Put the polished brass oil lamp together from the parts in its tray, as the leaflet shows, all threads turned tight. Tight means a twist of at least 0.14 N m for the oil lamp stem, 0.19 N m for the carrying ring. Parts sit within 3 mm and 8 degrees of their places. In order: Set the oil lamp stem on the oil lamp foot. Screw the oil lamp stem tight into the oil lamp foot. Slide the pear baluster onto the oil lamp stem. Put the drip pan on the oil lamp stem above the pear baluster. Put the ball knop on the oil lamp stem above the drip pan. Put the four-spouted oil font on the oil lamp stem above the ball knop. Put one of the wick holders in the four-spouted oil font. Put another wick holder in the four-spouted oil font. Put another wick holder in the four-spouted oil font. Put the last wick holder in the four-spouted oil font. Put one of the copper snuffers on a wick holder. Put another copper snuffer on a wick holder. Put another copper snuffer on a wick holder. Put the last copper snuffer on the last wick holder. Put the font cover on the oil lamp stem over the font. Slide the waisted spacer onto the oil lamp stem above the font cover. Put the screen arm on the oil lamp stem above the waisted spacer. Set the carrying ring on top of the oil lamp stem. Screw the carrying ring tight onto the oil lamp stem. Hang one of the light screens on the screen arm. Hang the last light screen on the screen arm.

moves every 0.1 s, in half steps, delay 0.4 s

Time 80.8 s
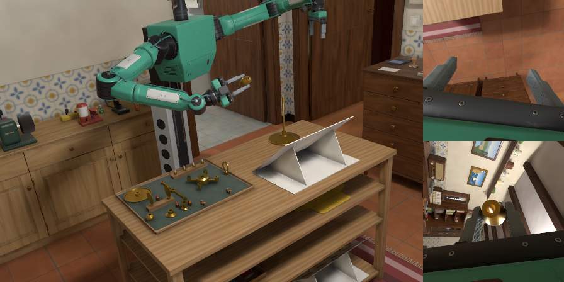C523 R529616659592473527463418544036e388608663 L636608814499600500472500596110e590576892

R518528623423470468500
R511530616425470464500
R508534608426468461500
R505536600428468459500
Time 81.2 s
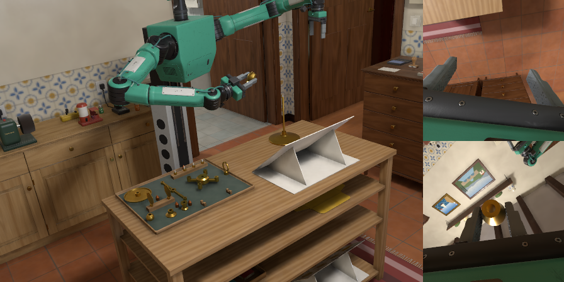C523 R537621688579483559440460569036e399613660 L636608814499600500472500596110e590576892

R506536592430468457500
R505536582431466455500
R506538574433466452500
R508538563435466452500e566490497
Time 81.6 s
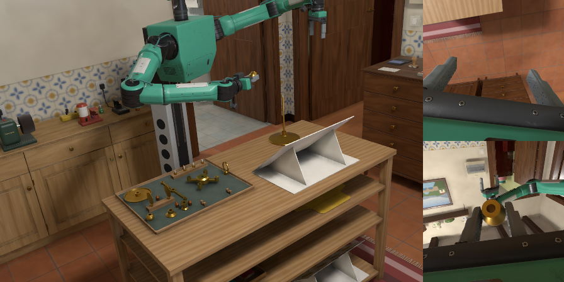C523 R539629712561503579421517559036e412617658 L636608814499600500472500596110e590576892

R510536557437464452500e564484497
R513532549439464452500
R514532543441464451500
R517528536445466451500
